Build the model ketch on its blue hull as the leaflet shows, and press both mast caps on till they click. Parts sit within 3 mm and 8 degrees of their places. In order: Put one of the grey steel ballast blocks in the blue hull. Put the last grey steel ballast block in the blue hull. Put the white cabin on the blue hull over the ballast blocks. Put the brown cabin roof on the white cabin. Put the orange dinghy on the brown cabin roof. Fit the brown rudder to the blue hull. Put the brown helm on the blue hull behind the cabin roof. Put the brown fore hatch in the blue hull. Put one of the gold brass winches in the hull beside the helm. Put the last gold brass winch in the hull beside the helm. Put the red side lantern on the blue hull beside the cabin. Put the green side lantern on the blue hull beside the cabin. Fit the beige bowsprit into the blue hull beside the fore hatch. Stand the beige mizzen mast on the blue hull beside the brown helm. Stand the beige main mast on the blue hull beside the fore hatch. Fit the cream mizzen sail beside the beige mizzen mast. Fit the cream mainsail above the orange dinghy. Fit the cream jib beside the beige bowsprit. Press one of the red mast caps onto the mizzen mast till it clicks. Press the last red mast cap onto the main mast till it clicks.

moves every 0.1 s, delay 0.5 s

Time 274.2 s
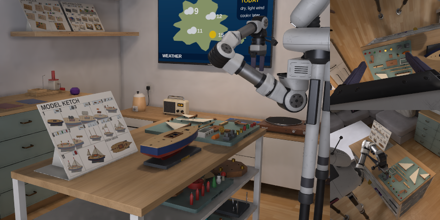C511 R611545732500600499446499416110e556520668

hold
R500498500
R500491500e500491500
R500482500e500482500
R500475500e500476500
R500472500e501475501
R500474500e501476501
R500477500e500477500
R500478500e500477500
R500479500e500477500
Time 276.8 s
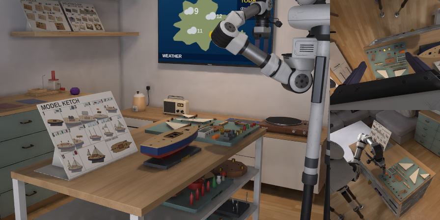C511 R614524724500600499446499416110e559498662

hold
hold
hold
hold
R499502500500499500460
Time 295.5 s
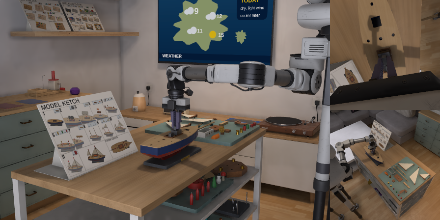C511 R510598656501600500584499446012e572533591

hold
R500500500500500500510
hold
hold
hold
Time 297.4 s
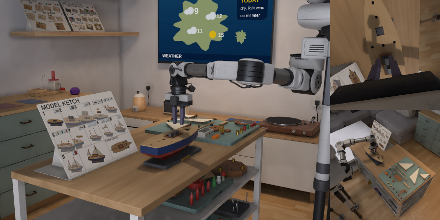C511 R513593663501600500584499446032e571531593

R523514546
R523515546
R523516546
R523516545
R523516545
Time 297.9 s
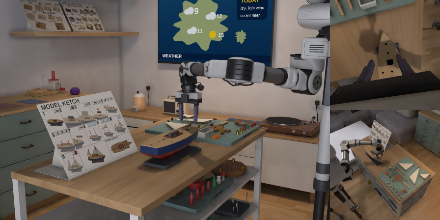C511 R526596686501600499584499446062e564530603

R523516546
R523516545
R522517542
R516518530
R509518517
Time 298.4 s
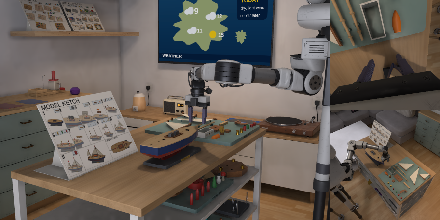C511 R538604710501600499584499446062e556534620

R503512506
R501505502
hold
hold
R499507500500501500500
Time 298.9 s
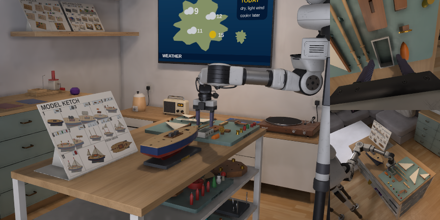C511 R548613729501600499584499446062e551538640

R499515499500501501500
R499518499
R500515500
R500509500
hold
hold
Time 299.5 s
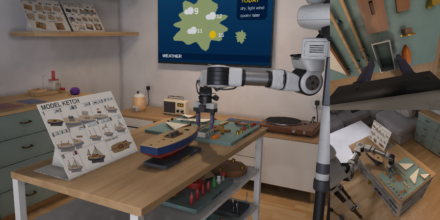C511 R548616730501600500584499446062e550540641

R500499500500500500460
R500499500500500500460
R500500500500500500460
hold
hold
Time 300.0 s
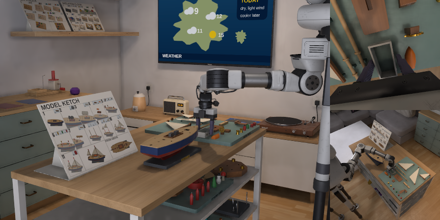C511 R548622730500600500584500446062e550543642

R499500500500500500460
R499500500500500500490
R500500500500500500490
R500500500500500500490
hold
hold
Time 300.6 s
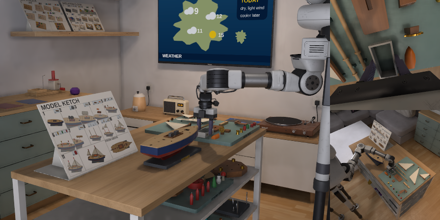C511 R548622730500600500584500446051e550543642

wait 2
R500492500
R500482500
R499470498
R498464493e502485490
R491461482
R485464471
R481467463
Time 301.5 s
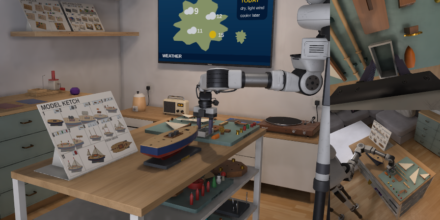C511 R548621730500600500584500446051e550543642

R480472460
R478477457
R477483455
R476488454
R475491453
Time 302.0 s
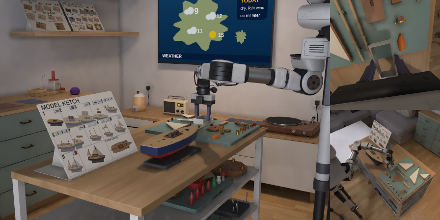C511 R544602721500600500584500446051e552534634

R475493452
R476495452
R476497453
R475498453
R475498452
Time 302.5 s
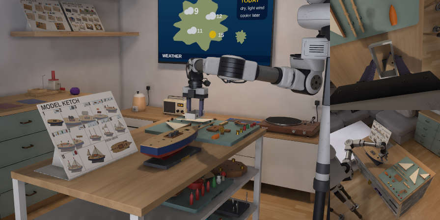C511 R532592699500600500584500446051e558529615

R476498452499500499500
R476498452
R477499455
R482507464
R488515477
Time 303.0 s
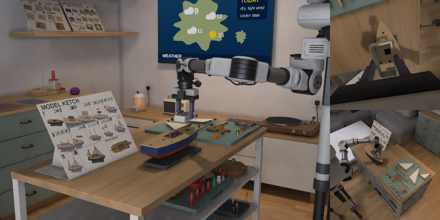C511 R519590675500600500584500446051e567529599

R494516489
R497511496
R500504500
hold
hold
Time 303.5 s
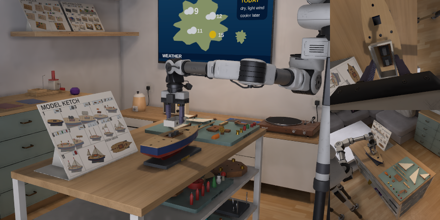C511 R508591653501600499584499446051e572531591

hold
R499503501498499499500
R499506501497499499500
R499508502496499498500
R499508501496500498500
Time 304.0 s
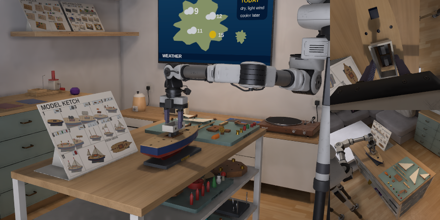C511 R507595651501600499584499445051e573533591

R499508501497500499500
R500507500
R501505499499500500500
R501502498
R500501498
R500501498501500500500
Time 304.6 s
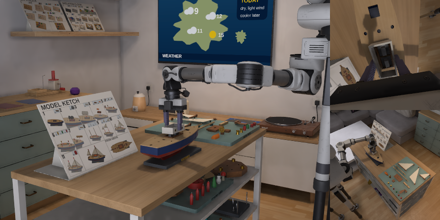C511 R507598652504600494584494447051e570533594

hold
R500500499501500501500
R500500499501500501500
R500501499502500501500
R500501499502500501500
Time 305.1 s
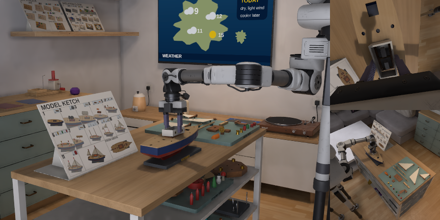C511 R507600651504600492584493447051e570534594

R500501499502500501500
R500501499
R500502500502500501500
R500502500
R500503500502499501500
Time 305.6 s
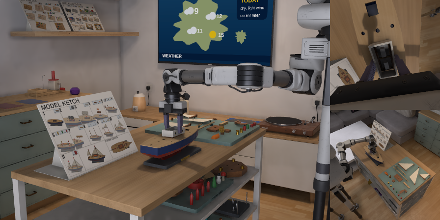C511 R507601651503600495584495446051e571535592

hold
R500501500500500501500
hold
hold
R500501500500500500511
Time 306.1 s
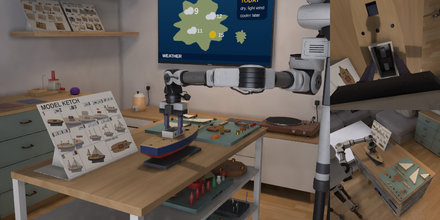C511 R507601651501600499584498446051e572536591

hold
hold
hold
hold
hold
R500497500
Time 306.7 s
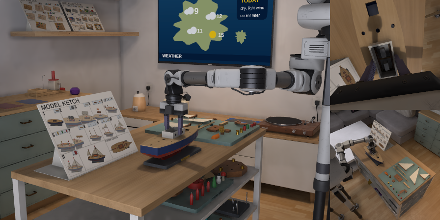C511 R507602651500600500584500446051e573536590

R500488500
R501478503500500500505
R508478515
R516485530
R523494543
R527499550
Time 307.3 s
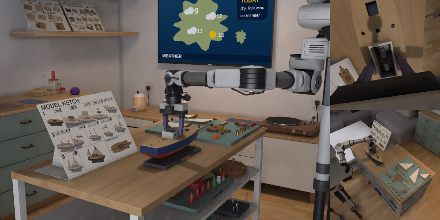C511 R507602651500600500584500446062e573536590

R528503553
R528505552e483503523
R528506552
R529507552
R528509552
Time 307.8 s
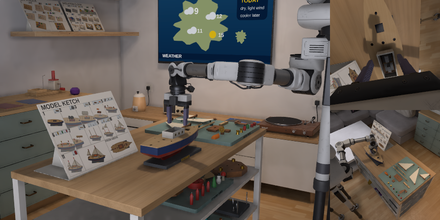C511 R513594662500600499584500446067e571531593

R528510552
R528511552
R528512551
R528513551
R528514551
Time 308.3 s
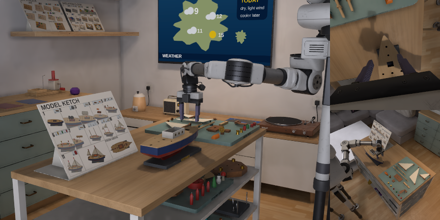C511 R527596688500600499584500447067e562531606

R528514551
R527514551
R527515551501500499500
R528515550
R528515550
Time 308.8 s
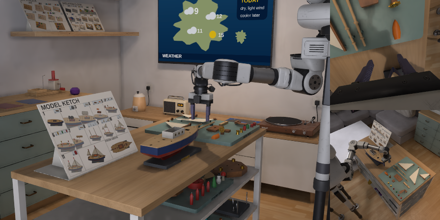C511 R542602715500600499584500446067e554533626

R527515548e504513550
R520518536e504516536
R511519521e504513522
R504513508e501508509
hold
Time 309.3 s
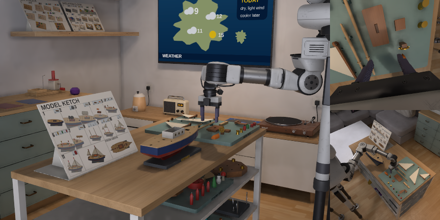C511 R556609741501600499584499447067e550538652

hold
hold
R498506500
R498512500500501501500
R499514500
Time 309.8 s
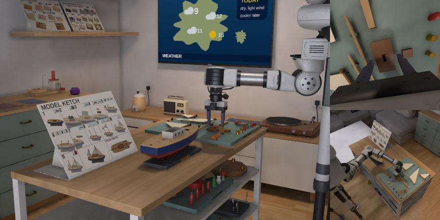C511 R565618756501600499584499446067e552544668

R500512500
R500507500
hold
hold
R500500500500500500460
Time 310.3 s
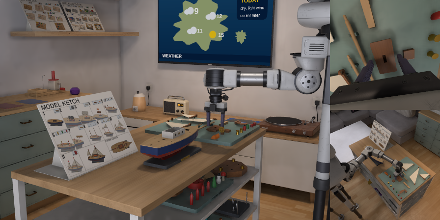C511 R565620756500600500584500446067e552545668

R500500500500500500460
R500500500500500500460
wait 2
R500500500500500500460
R500500500500500500490
R500500500500500500490
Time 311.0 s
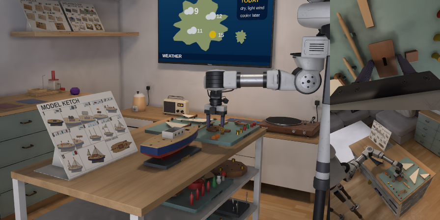C511 R565623756500600500584500446067e552547669

R500500500500500500490
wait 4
R500492500
R499482499
R497470496
R494465489
R486470474
R479480461
R474486453
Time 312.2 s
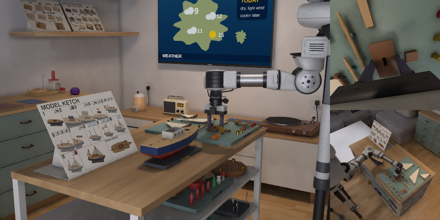C511 R565623756500600500584500446056e552546669

R474488452
R474488452
R474488452
R474487452
R474487452
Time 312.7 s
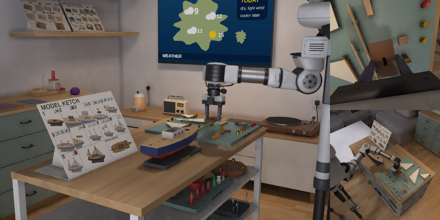C511 R559609747500600500584500446056e551538657

R474488452
R474488452e513497460
R474488452e514498463
R474488452
R474488452
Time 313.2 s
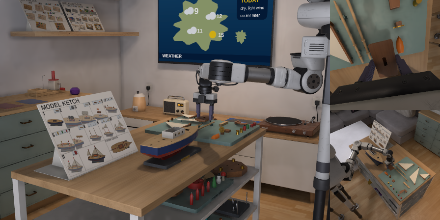C511 R546602722500600500584500446056e552534632

R474488452
R474489451499499500500
R474490451
R474491452
R474492452
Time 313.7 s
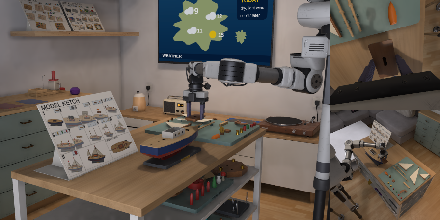C511 R532596698500600500584500446056e559532611

R473494451
R474497453
R480506462
R487514475
R494514488
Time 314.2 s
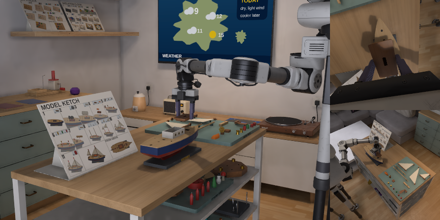C511 R520591675500600500584499446056e568530597

R498509496500500500500
R500504500
hold
hold
R500500500
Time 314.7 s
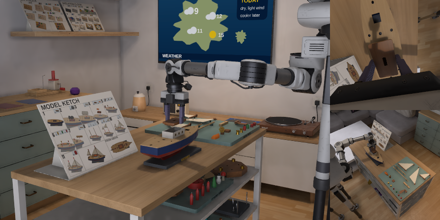C511 R507591652500600500584499446056e573532590

R500501500
R500503500
R500505500
R500506500
R500506500
R500507500
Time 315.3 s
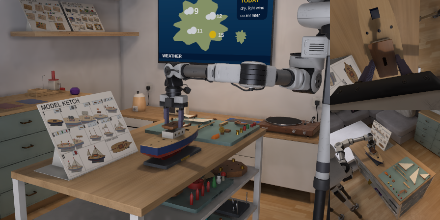C511 R507594651500600500584499446056e573533590

R500507500
hold
hold
R500501500
hold
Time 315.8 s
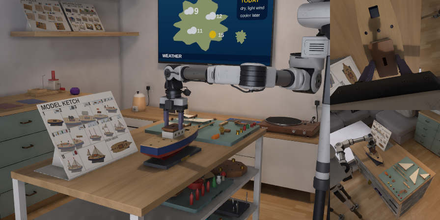C511 R507597651500600500584499446056e573534590

R500501500500501500511
hold
hold
hold
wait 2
R500498500
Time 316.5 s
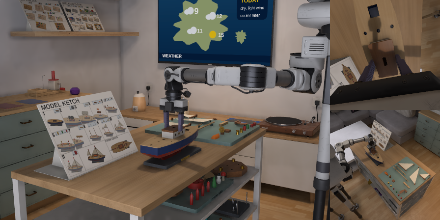C511 R507598651500600500584500446056e573535590

R500488500
R501478502500500500473
R510477512
R520484525
R528493535
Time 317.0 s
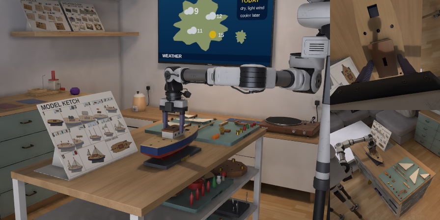C511 R507598651500600500584500446067e573535590

R532500541
R534503543
R535504544
R535505543e487502517
R534507543
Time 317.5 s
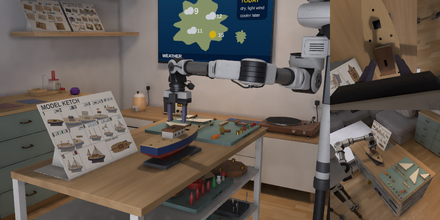C511 R512590658500600500584500446048e573530591

R534511542
R534514542
R533518541
R532521540
R531525539
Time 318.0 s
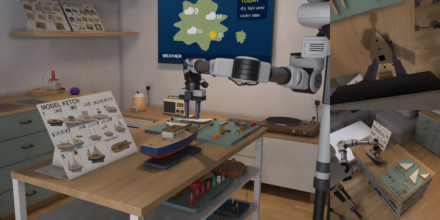C511 R530592680500600499584499446040e568529597

R530528538
R529530537
R528530534
R520527525
R511524514
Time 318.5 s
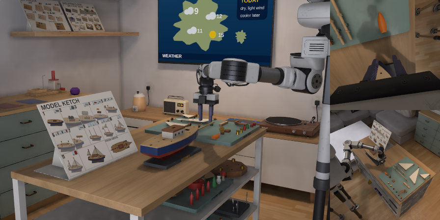C511 R547600701500600499584499446040e560531610

R504515505
hold
hold
hold
R499507500500499500500e499509499
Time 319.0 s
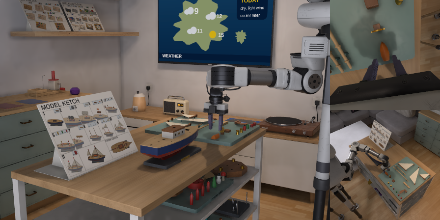C511 R560615716500600499584499446040e553538627

R500514500e499512500
R500516499e499510500
R500514500e499505500
R499507500e500503500
hold
hold
